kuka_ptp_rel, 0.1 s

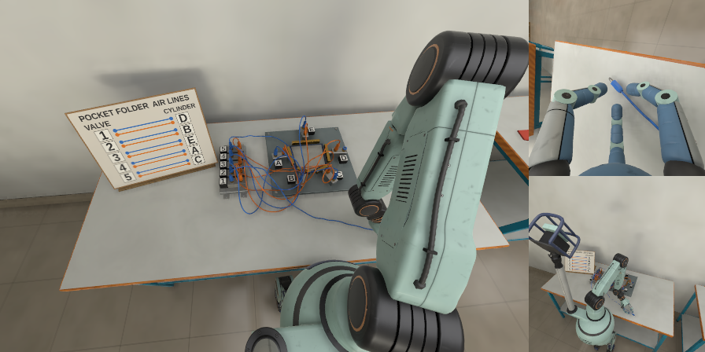R joints 20 47 143 -105 46 20, 178 -263 845, -25 -67 -70, 24 66 -71, 33, tips 0 -25 147, 21 12 146, -21 12 146. Torso joints 315. Base. Head -5 60. Camera 35 204 1551, 50 -4 -87, -9 -100 0

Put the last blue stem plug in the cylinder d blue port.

PTP_REL {A1 0.85, A2 0.58, A3 -0.52, A4 -0.85, A5 0.16, A6 0.02}
GRIP(33.1)
